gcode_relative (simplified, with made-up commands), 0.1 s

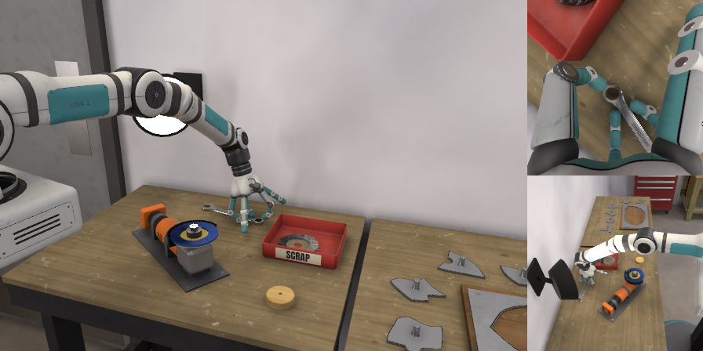R 771 -69 873, 0 -32 -95, 1 95 -32, 49, tips 0 -33 134, 113 -37 129, 19 26 133, -19 26 133, -113 -37 129. Base. Camera -221 -683 1480, 80 47 -37, 51 -86 0

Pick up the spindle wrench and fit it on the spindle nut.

G91 G1 X0.0 Y0.0 Z-1.5 A0.0 B0.0 C0.0 S48.3
